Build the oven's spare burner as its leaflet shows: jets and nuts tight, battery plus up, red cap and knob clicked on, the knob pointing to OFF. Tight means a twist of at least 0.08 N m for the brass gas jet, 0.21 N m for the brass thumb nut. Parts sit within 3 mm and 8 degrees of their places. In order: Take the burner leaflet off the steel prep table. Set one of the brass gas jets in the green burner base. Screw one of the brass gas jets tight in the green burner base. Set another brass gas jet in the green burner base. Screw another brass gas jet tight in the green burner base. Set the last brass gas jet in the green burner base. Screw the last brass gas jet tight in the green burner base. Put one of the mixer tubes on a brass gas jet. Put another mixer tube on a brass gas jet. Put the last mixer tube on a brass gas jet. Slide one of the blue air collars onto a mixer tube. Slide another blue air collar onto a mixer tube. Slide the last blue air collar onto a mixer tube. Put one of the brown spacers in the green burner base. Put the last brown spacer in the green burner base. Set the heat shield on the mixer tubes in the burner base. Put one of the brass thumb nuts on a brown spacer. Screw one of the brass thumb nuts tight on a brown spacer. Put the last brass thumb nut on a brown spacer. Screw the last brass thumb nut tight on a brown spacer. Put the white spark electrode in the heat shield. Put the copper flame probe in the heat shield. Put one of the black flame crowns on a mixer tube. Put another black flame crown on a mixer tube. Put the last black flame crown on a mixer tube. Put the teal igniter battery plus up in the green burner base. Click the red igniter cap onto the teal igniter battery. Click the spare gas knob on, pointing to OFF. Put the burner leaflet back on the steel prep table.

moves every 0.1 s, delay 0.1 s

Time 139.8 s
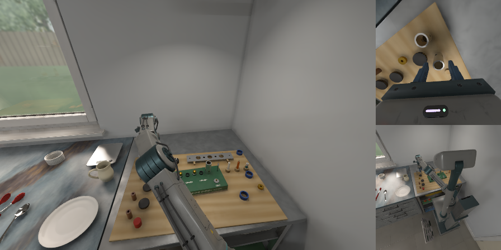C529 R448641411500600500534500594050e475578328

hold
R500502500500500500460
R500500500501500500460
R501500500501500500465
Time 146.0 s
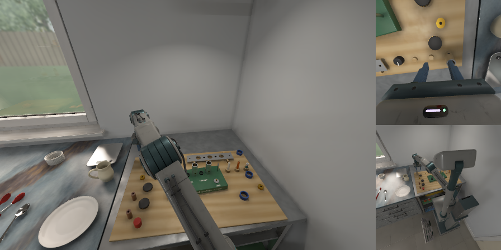C529 R436632407499600508401500486050e480570326

R476507508501487501500
R487509504
R496507502500498500500
hold
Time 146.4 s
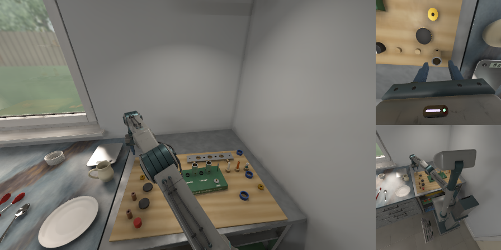C529 R430635409498600508403500474050e477578330

R500500500
hold
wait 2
R503505501
R505510502
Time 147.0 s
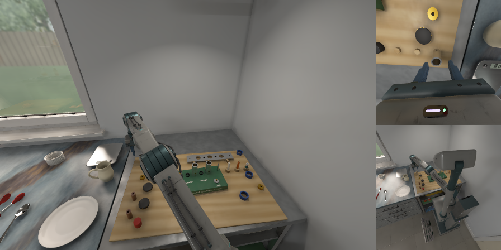C529 R430636409498600508403500474050e477578330

R504517501
R502520501
R500517500
R500511500
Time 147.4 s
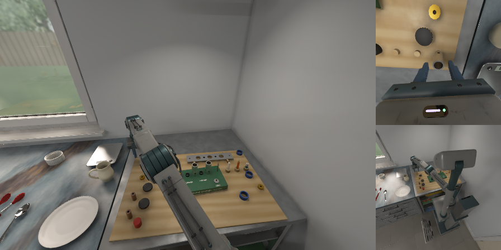C529 R431642410498600508403500474050e477579330

R500505499501500501500
R500502500501500501460
R500500500500500500460
R500500500500500500460
